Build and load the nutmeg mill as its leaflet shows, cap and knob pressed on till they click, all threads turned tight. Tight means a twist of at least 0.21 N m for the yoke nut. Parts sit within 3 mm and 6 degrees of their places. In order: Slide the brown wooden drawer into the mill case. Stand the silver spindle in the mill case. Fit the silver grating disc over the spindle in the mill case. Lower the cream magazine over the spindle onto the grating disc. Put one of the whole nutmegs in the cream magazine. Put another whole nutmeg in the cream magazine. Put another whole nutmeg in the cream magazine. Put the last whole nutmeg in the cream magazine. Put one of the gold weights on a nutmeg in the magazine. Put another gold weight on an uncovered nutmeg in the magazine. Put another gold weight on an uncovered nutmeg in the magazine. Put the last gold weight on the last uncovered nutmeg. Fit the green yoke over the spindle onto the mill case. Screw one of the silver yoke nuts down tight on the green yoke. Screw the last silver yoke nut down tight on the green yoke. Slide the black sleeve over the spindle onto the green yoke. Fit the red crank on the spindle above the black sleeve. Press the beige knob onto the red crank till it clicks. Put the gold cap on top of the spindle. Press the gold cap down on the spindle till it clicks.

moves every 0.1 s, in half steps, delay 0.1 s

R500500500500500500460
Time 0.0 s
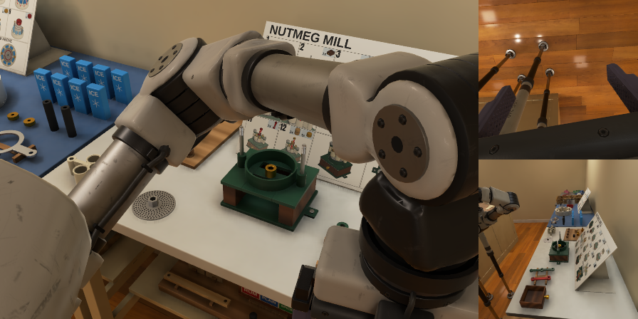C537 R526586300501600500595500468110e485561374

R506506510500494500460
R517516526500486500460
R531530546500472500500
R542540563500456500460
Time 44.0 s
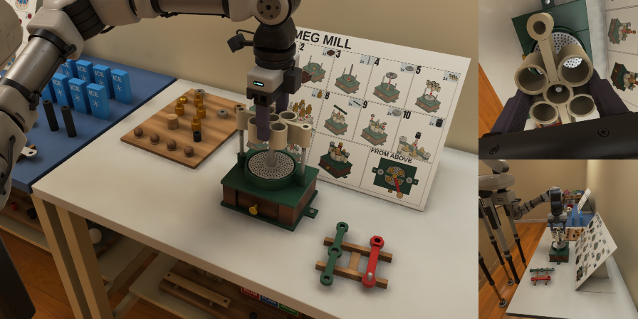C537 R513614433501600500548499588064e427567459

hold
hold
hold
R500516500
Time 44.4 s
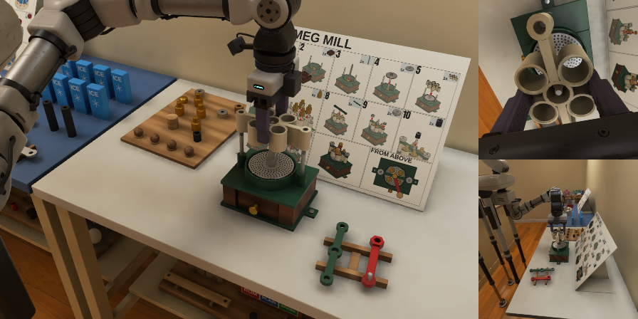C537 R513615433501600500547499588064e427568459

R500534500
R500550500
R499556502
R500548500
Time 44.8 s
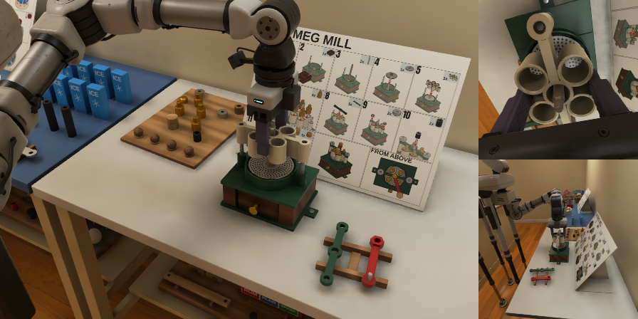C537 R514625433501600500548499588064e427572461

R500532500
R500516500
hold
hold
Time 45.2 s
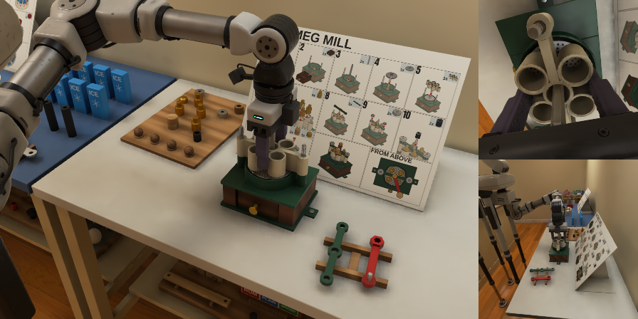C537 R513629433501600500547499588064e427574462

R500500500500500500513
hold
hold
hold
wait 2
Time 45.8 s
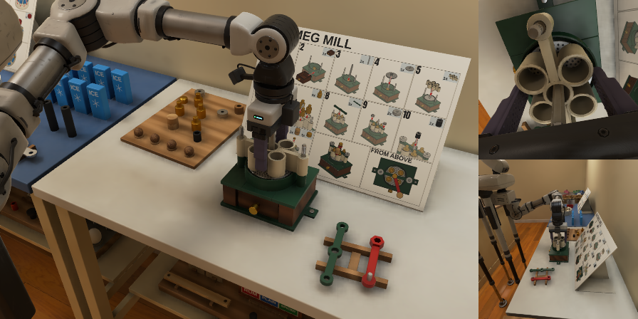C537 R513629433501600501547499588077e427574462

R500490500
R499470502
R494448506
R485428514
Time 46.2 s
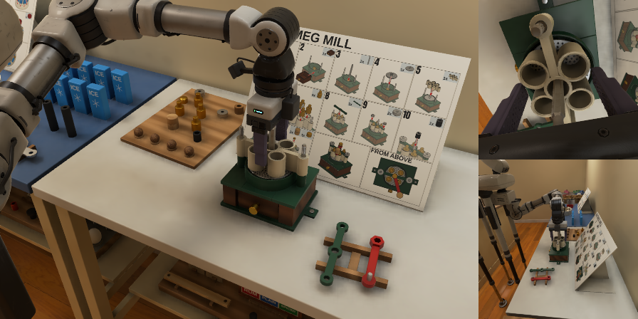C537 R513623434501600500548499588077e426571461

R465428528
R446442543
R431466555
R426490561
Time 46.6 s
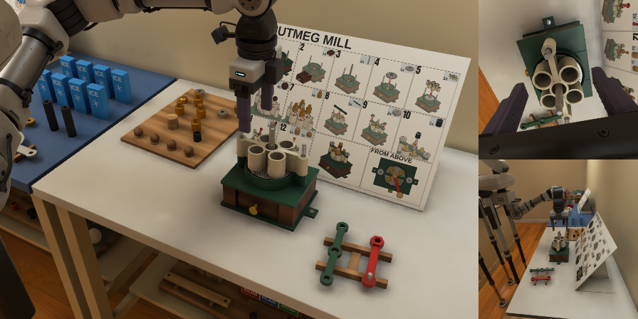C537 R502611442501600501548499588077e414566462

R424508565
R422522564
R424532560
R429542556
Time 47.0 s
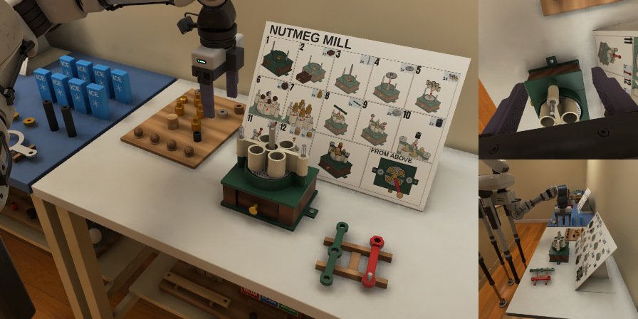C537 R485615456501600500548499588077e395570465

R435554553
R441566547
R450574538
R466582527
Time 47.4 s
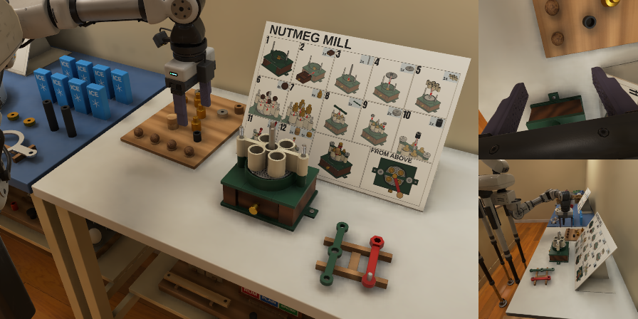C537 R472628466501600500548499588077e382579465

R479578516
R491562508
R496538502
R498518499
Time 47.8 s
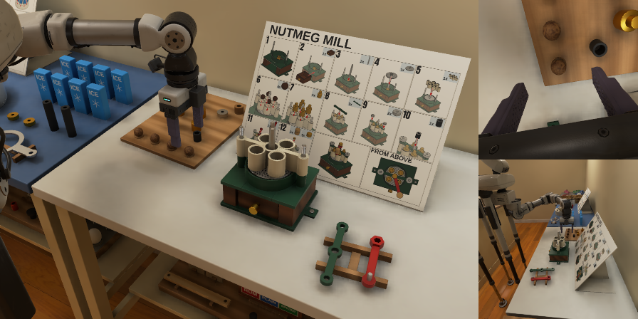C537 R469642469500600500547499588077e378585466

R500504500
hold
hold
R500498500500500500460
R500498500500500500460
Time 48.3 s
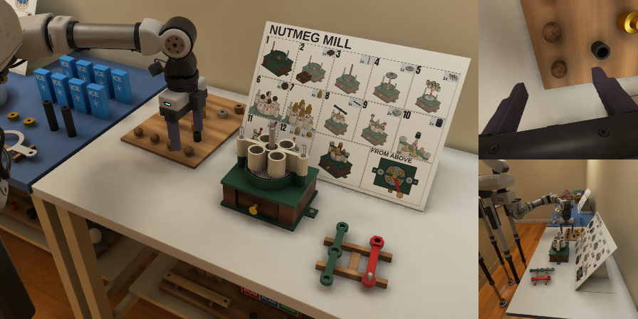C537 R469643469500600501547499588077e378586466

R500500500500500500460
hold
hold
R500500500500500500471
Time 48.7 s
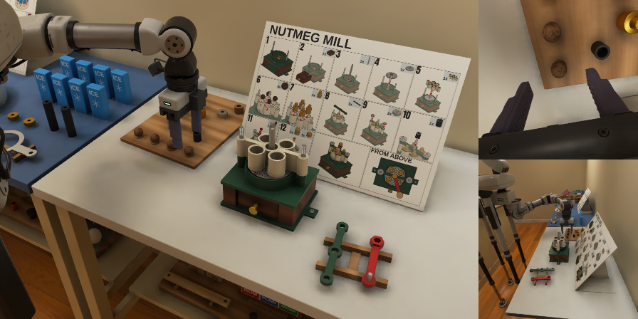C537 R469643469500600501547499588050e378586466

hold
hold
R500510500
R501530503
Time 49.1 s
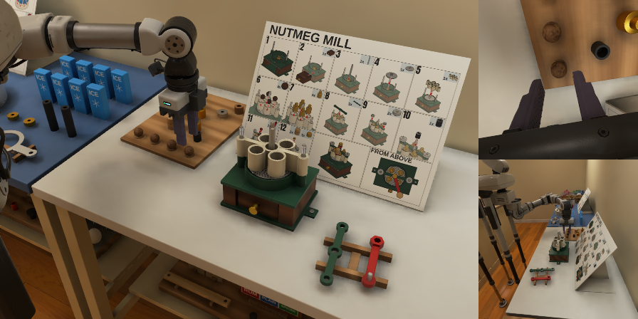C537 R469643469500600501547499588036e378586466

R501542503
R499542502
R500530500
R500514500
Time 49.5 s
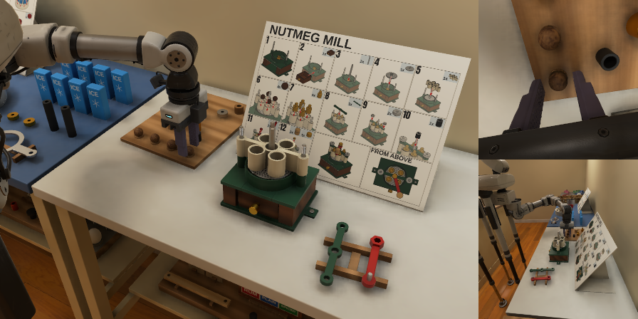C537 R469652470500600501547499588036e378590467

hold
hold
hold
R500500500500500500465
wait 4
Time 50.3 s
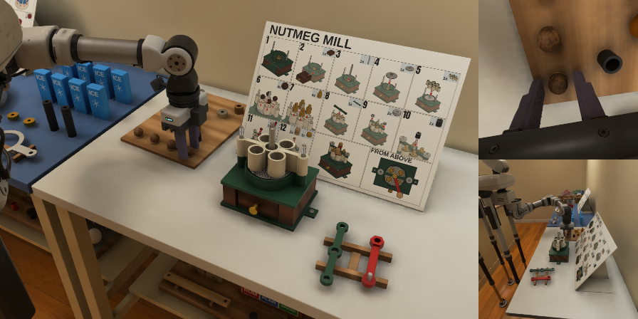C537 R469652470500600501547499588027e378590467

hold
hold
hold
R503490499
R506470497
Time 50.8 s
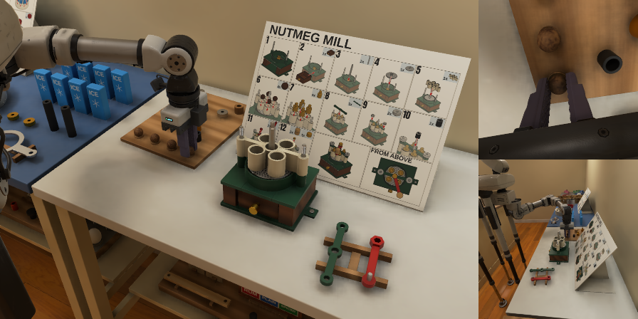C537 R469652470500600501547499588020e379590467

R519452488
R537438475
R551432467
R559428462
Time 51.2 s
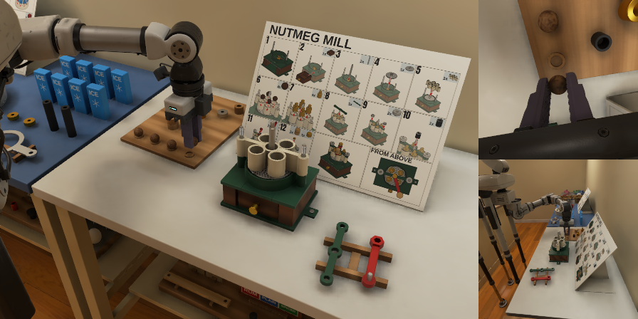C537 R475641466500600501547499588020e386583467

R560428460
R560426460
R560426460
R561428461
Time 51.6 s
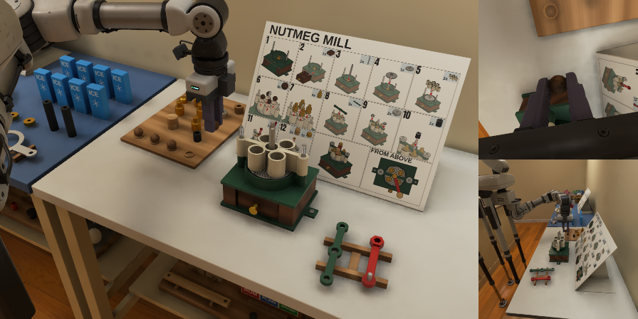C537 R488624457501600501547499588020e400574466

R562430460
R563430458
R569436456
R572446454502500501500
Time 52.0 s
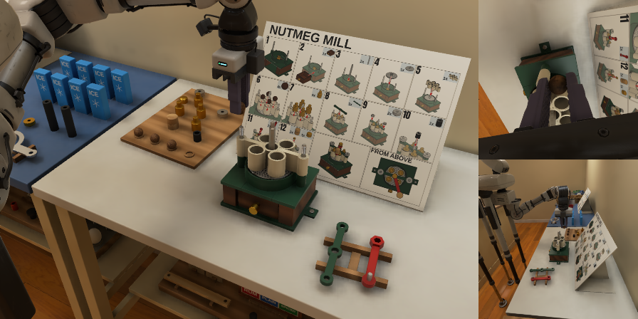C537 R502609448501600500547499588020e416566461

R573474452
R571512453
R556550463
R534576478
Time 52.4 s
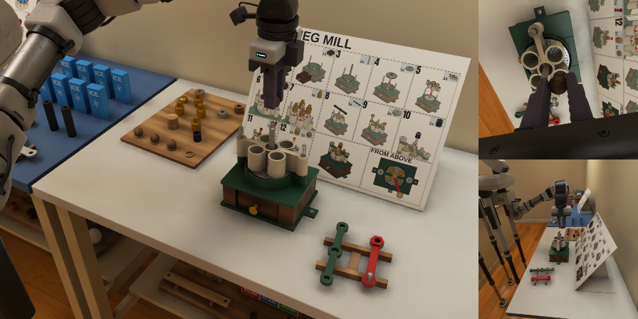C537 R518606437500600501548499588020e432566457

R513578489
R503564495
R500540500
R500518500
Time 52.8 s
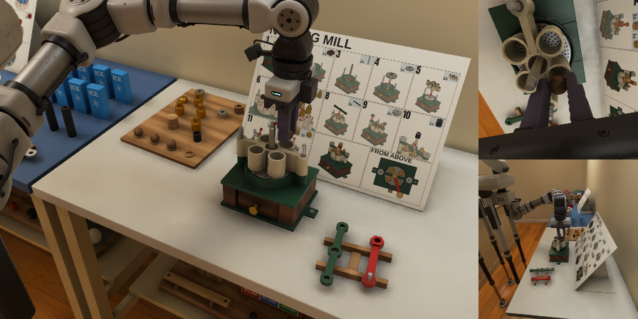C537 R521621435500600501547499588020e433572458

hold
hold
hold
R500498500498500499515
hold
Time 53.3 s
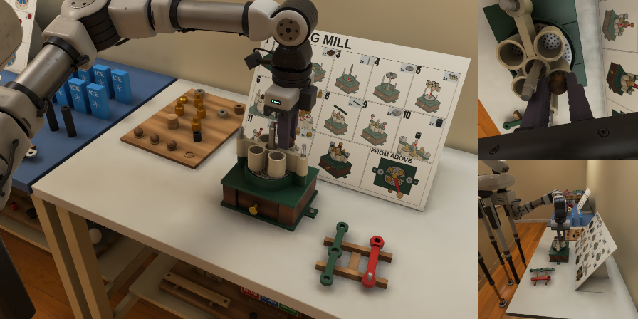C537 R521622435500600501547499588020e433572459

hold
R500500500
hold
hold
